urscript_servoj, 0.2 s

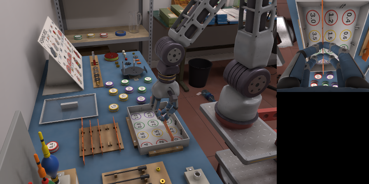R joints -3 4 138 1 36 2, 659 22 61, 3 1 -100, 100 0 3, 0, tips 18 -4 145, 18 6 146, -18 6 145, -18 -5 145. Torso joints 262. Camera 903 634 583, -20 -82 -54, -97 24 0
servoj([-0.0569, 0.0689, 2.4059, 0.0185, 0.6341, 0.0409])
rq_move(255)
set_thumb([0.018, -0.004, 0.145])
set_index([0.018, 0.006, 0.146])
set_middle([-0.018, 0.006, 0.145])
set_ring([-0.018, -0.005, 0.145])
set_torso([0.262])

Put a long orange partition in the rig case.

servoj([-0.0622, 0.0814, 2.4087, 0.0044, 0.6213, 0.0572])
set_thumb([0.019, 0.025, 0.126])
set_index([0.017, -0.036, 0.112])
set_middle([-0.019, -0.036, 0.111])
set_ring([-0.019, 0.034, 0.113])
